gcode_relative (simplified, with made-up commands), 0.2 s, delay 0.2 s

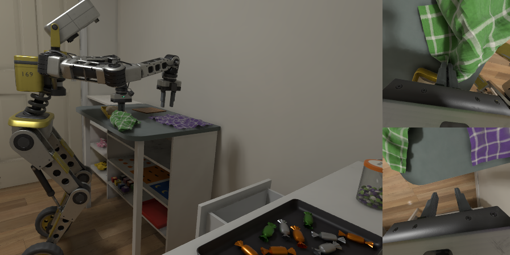R 561 -244 950, -3 8 -100, 94 34 0, 41. L 362 54 840, 0 0 -100, -93 -37 0, 3. Base. Camera 257 -1491 1142, 32 92 -23, 95 -31 7

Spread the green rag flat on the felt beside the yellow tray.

T2 G91 G1 X0.0 Y0.0 Z0.0 A0.0 B0.0 C0.0 S0.1
